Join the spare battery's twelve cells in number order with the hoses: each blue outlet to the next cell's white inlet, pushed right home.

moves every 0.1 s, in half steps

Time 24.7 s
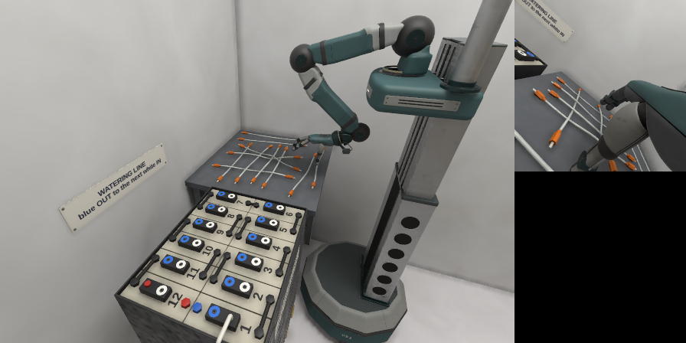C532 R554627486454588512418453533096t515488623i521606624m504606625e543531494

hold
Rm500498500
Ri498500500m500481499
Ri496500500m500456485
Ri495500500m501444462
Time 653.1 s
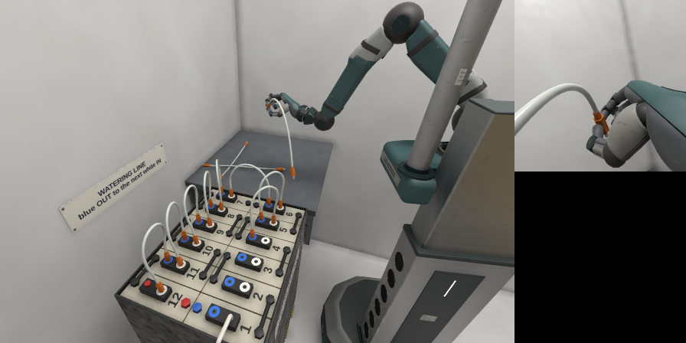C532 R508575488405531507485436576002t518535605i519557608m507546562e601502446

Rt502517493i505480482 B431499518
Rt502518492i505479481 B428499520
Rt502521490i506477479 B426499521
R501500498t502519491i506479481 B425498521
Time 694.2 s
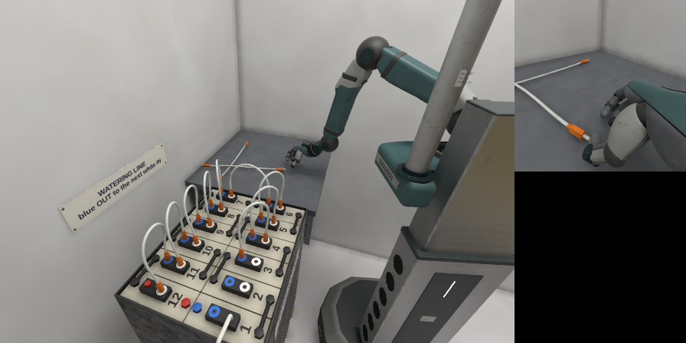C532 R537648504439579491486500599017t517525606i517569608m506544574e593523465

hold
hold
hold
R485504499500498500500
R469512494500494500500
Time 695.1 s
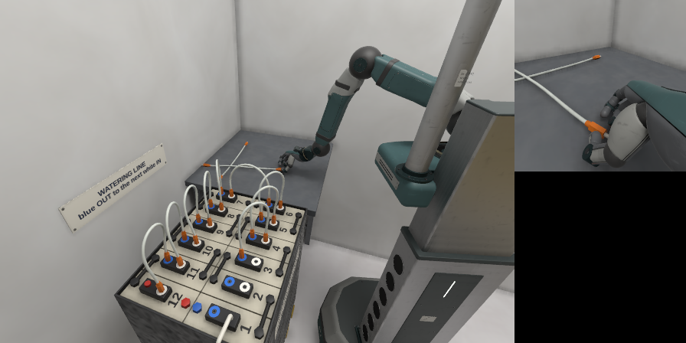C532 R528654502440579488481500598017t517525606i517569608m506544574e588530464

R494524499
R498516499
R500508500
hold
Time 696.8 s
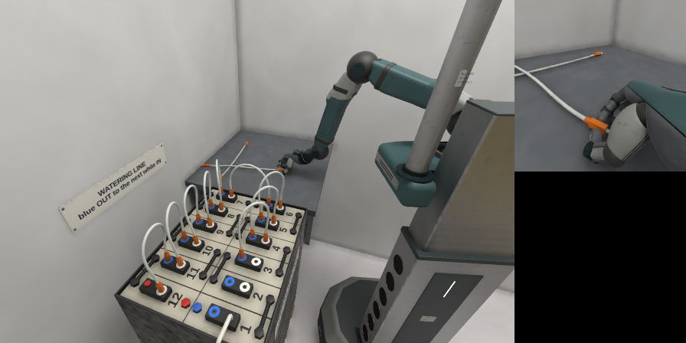C532 R527657502440579488481500598006t518529606i520556607m506544574e587533464

R500498500t503523488i504480484m500500497
R500492500m500500497
R500488500m500500497
R500484500t502516491i504483488m500500497
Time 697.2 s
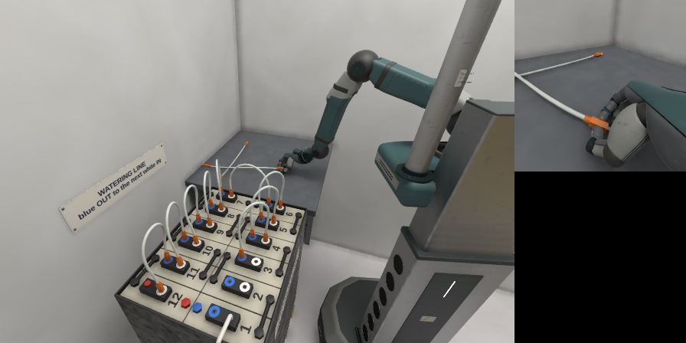C532 R528656502440579488481500598002t518533606i519556607m506544570e587532464

R500486500t501511493i503486490m500500497
Rt501507495i503489493m500500497
Rt501505495i502489493m500500497
Rm500500497
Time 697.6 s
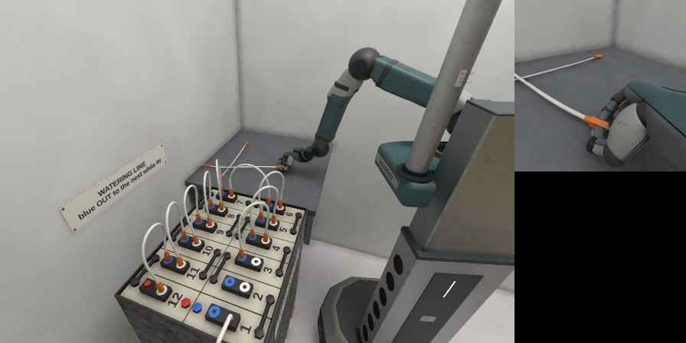C532 R527654502440579488481500598002t518534606i518557608m507544566e588531464

hold
R505498503m500501498
R517496511500504500500
R532494524501506498500
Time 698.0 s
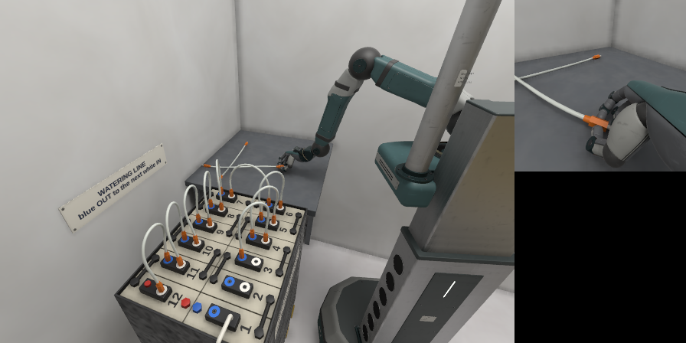C532 R529654503440579489482500598002t518534606i521557608m507545563e589530464

R549490536501510498500
R562486545500512496500
R570484552500514496500
R574486556500516496500
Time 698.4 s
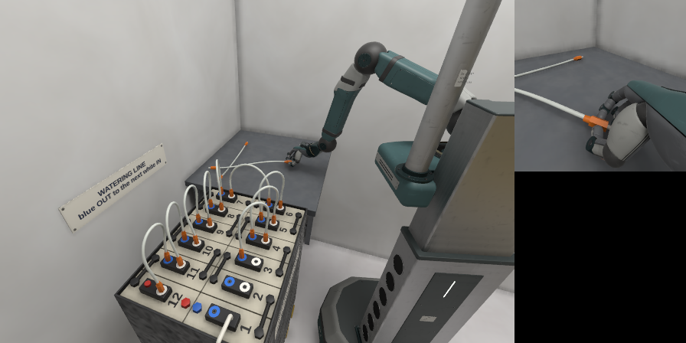C532 R540652512441580494490500599002t518534606i521557608m507545563e595527469

R576488557500516496500
R576492557500516496500
R577496555500516496500
R578502558500516496500
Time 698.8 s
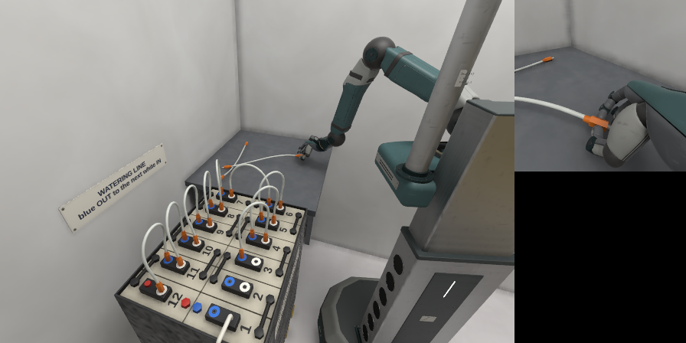C532 R556650523443582500501500600002t518534606i521557608m507545563e603524474

R578508558501514494500
R576514557501514494500
R577518555500516496500
R572518553499514497500
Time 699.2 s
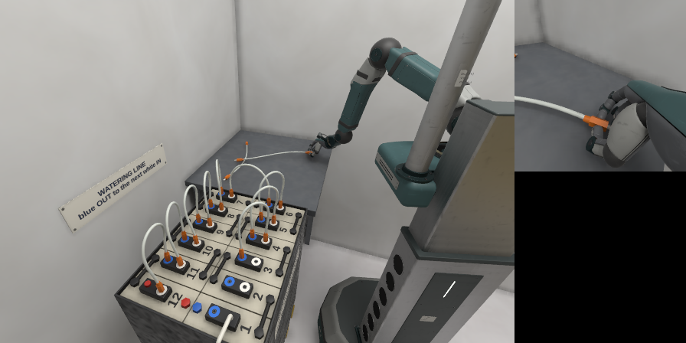C532 R571653535446584506511500599002t518534606i521557608m507545563e611526481

R560520544499512497500
R545520531499508497500
R530516521501506498500
R518510512500504500500
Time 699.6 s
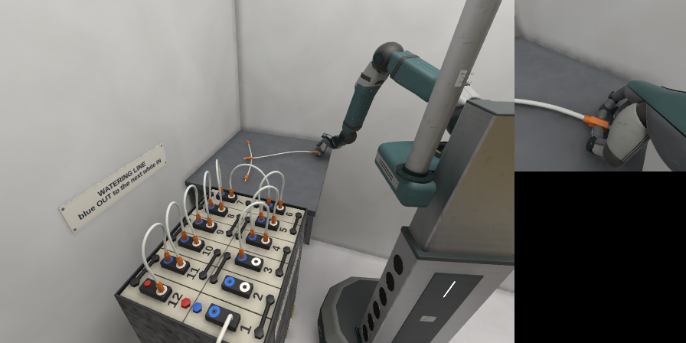C532 R580656542448585509518500598002t518534606i521557608m507545563e616529485

hold
hold
hold
Rt502505496
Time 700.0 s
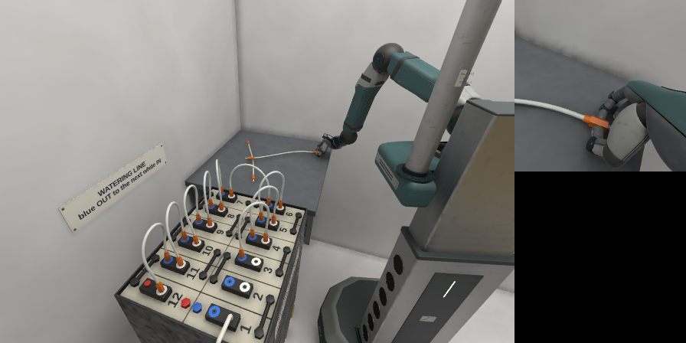C532 R581657542448585510519500598002t518534606i521557608m507545563e617530485

hold
hold
R490498497501496498500
R479494493499494497500
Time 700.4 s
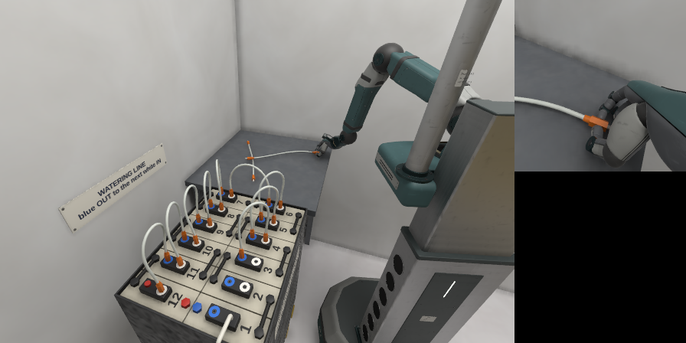C532 R580657542449585509517500599003t518534606i521557608m507545563e616530485

R466494491500490496500
R458494489499486493500
R458500489499486493500
R460502490498488495500
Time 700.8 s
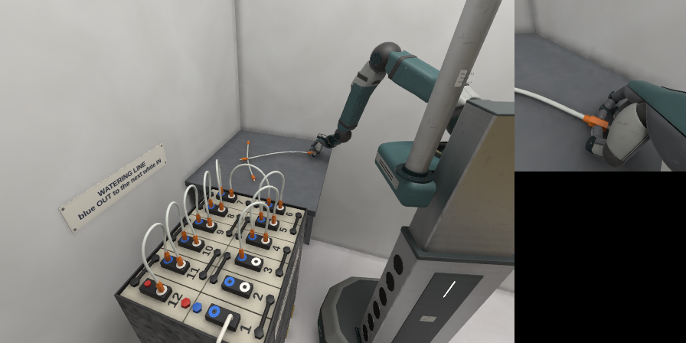C532 R573656540452587504508500600003t519534606i521557608m507545563e613529483

R469506490499490497500
R476504494501492498500
R487502495
hold
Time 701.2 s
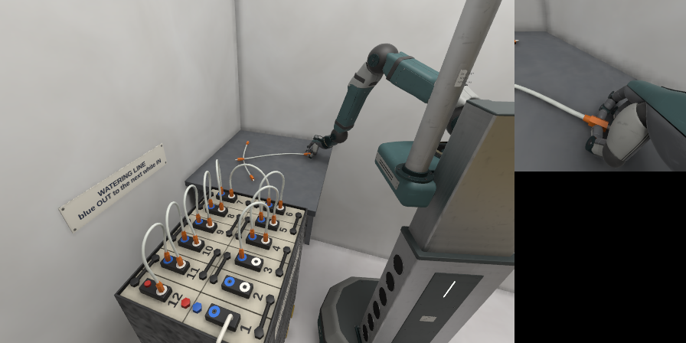C532 R568657539453588502504500600003t519534606i521557608m507545563e610530482

hold
hold
hold
Rt501503498i500493496
Rt500501500i500499500
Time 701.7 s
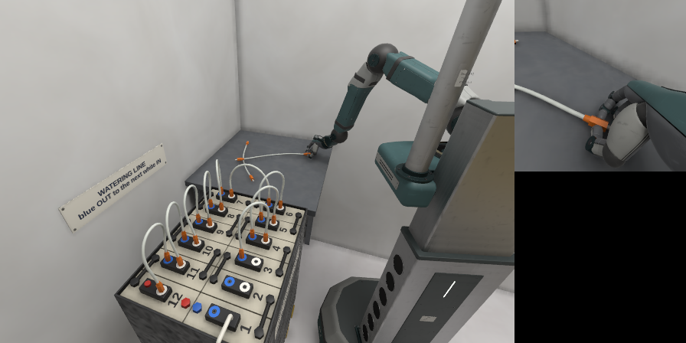C532 R568657538453588502504500600003t519533606i521557608m507545563e610530482

Rt500498500i500502500
Rt500496500i500503500
Rt499490499i499510499m500499502
Rt498487501i498513499m500499506
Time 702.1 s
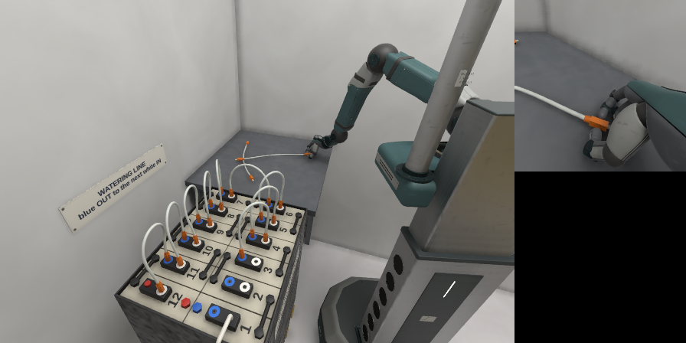C532 R568657538453588502504500600013t518527606i520564608m507544564e610530482

Rt498494500i497510499
Rt499499500i497504500m500500506
R500490500498500499500i498500500m500500506
R500470500496500498500t500502500
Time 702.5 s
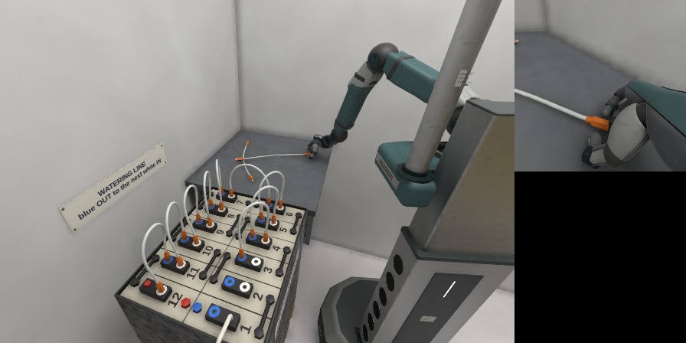C532 R568656539453588502504500600020t517523606i517571608m507544572e610529482

R497444496494498494500t500501500i500499500
R495420488490496493500
R490408476490492490500
R485406465490490490500
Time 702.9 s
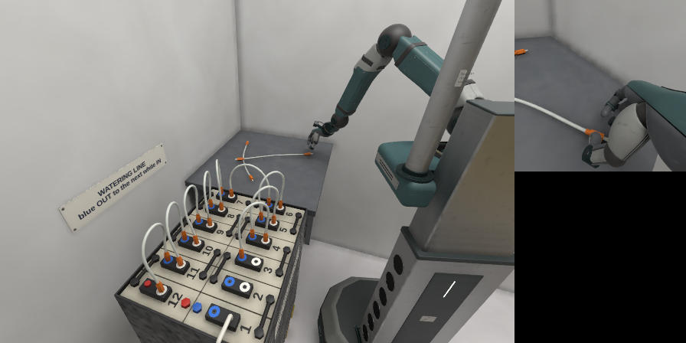C532 R567640535458591495501506600018t517524606i517570608m507544574e613515475

R478414452489488492500
R473420440487488491500
R472426435488486489500
R470430434490484490500
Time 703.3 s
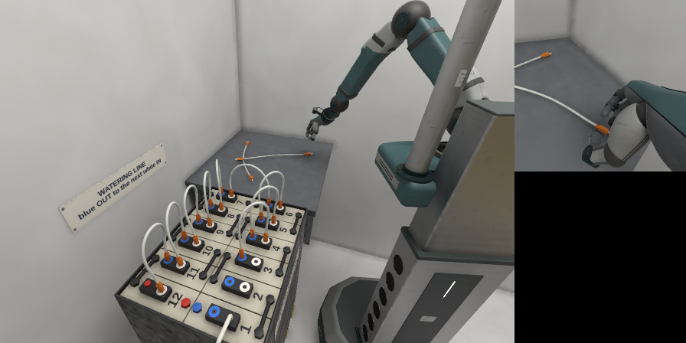C532 R563623523465592484492514599018t517524606i517570608m507544574e615501463

R472434439490486490500
R478442452490488493500
R484458466494492494500
R491480484
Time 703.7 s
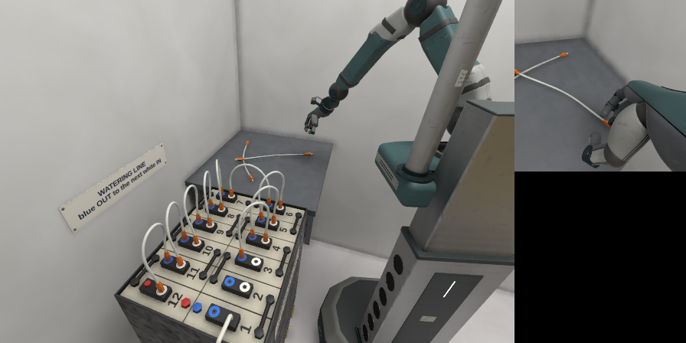C532 R559613514471593477486520597018t517524606i517570608m507544574e617493454

hold
hold
hold
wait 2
B509500500
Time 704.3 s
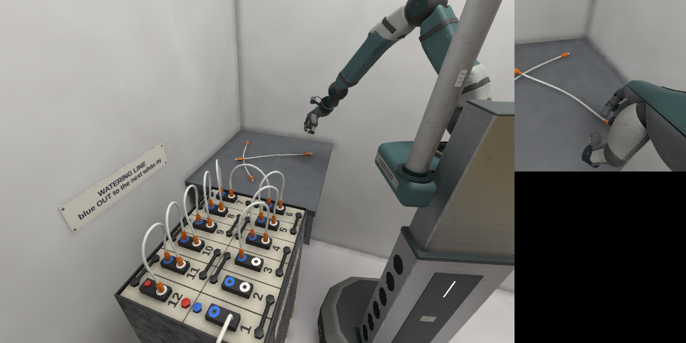C532 R559613514471593477486520597018t517524606i517570608m507544574e617492453

B523500500
B537500500
B541500500
B535500500
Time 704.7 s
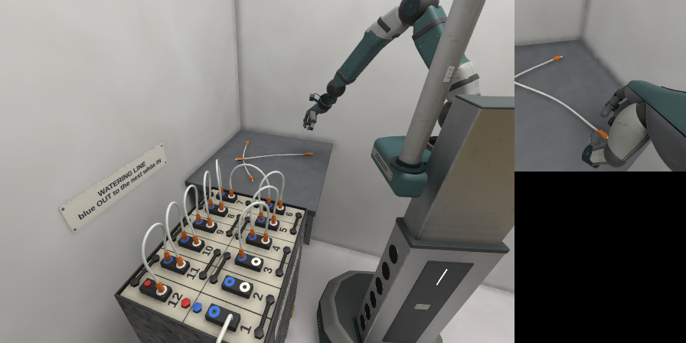C532 R560613527471593477486520597018t517524606i517570608m507544574e618492466

B519500500
hold
hold
hold
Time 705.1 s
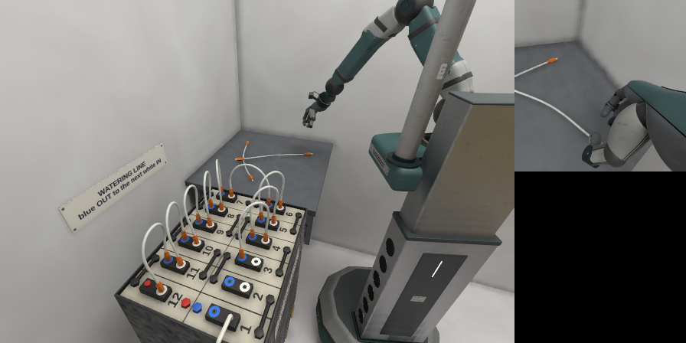C532 R560613531471593477486520597018t517524606i517570608m507544574e619492471

hold
hold
hold
R479508497501498503500t500502500i500498500
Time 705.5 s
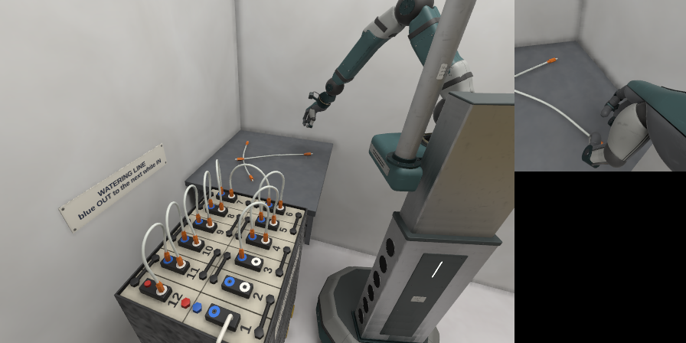C532 R560613531471593477486520597018t517524606i517570608m507544574e619492471

R454520500503496504500t501505499i501495499
R428530499505494507500t500502500i500498500
R408536498506492510500t500507498i501493497m500500499
R400538496507492513500t500498500i500500501m500500501
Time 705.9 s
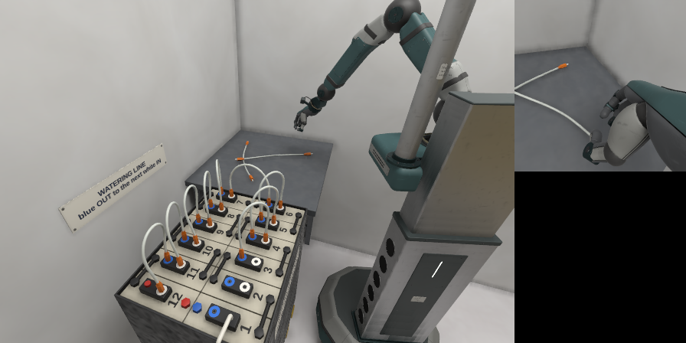C532 R547618531468592478481517597012t517528606i517566607m507544574e611499473

R397538497507492513500t500499501i500501501
R395536496506494515500t500497501
R395536496506494515500
R395536496506494515500
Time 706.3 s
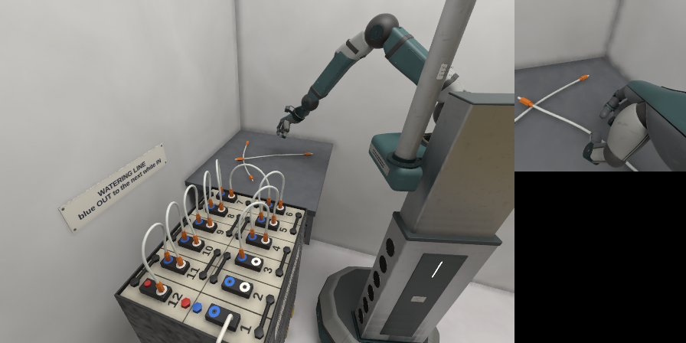C532 R529625530462590479475512596014t517527606i518567608m507544575e599510476

R397538497506494515500i500501500
R397538497504496514500
R397540497503496515500
R399544497503496515500
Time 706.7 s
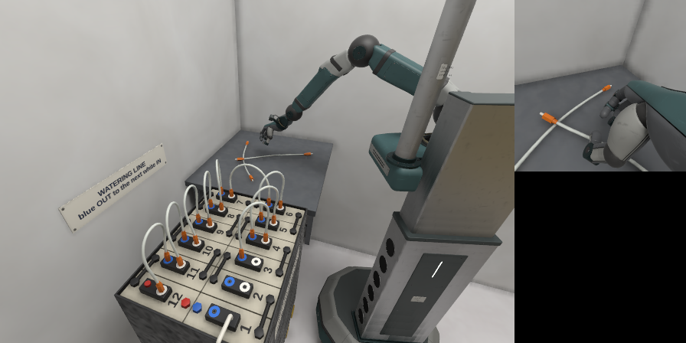C532 R504634530454586480470506595015t517526606i517568608m507544575e589525477

R403548498503496515500
R419548499504498514500
R436546500502500513500
R462540500501500510500
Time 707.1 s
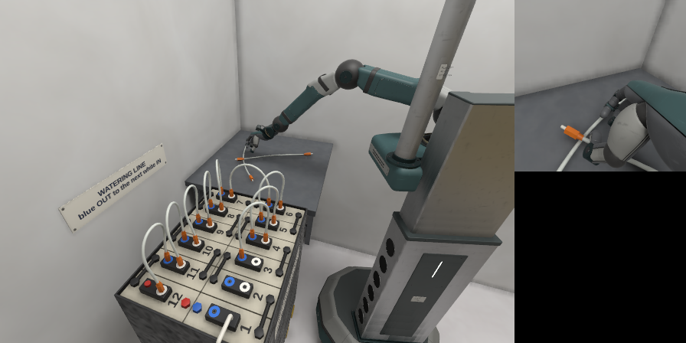C532 R487644529447583481468502595015t517526606i517568608m507544575e582543476

R479532500
R493518501
R499506502501500503500
hold
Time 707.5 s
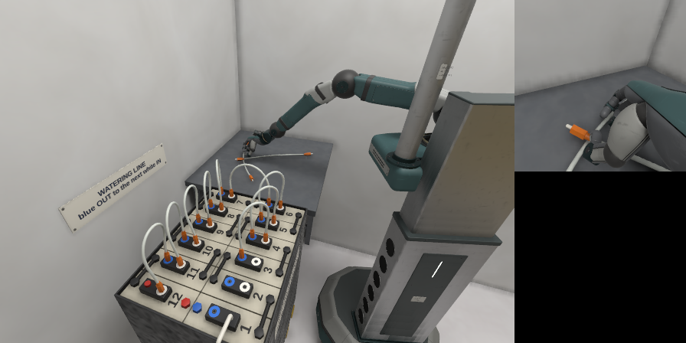C532 R484648529445581481468500595015t517526606i517568608m507544575e581549476

R502498501
hold
hold
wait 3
R488504493500498500500
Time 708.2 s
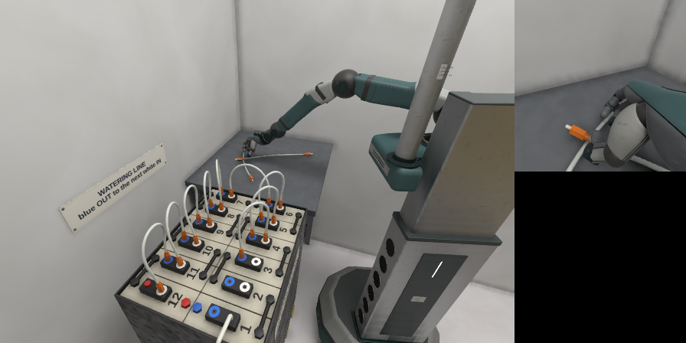C532 R484648529445581481468500595015t517526606i517568608m507544575e581549476

R473510487500496500500
R463520484500496500500
R463528484500496500500
R474532488
